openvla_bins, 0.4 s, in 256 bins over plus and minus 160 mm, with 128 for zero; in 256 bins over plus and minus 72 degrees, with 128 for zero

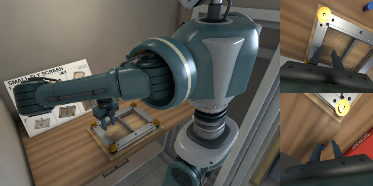R 34 -9 1088, 4 84 54, -100 0 7, 35. L -147 152 848, 4 84 54, 69 -41 59, 35. Base. Camera 1479, -4 -84 -54

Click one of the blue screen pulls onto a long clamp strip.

148 117 148 129 127 127 81 110 92 190 125 64 87 82 128 128 128
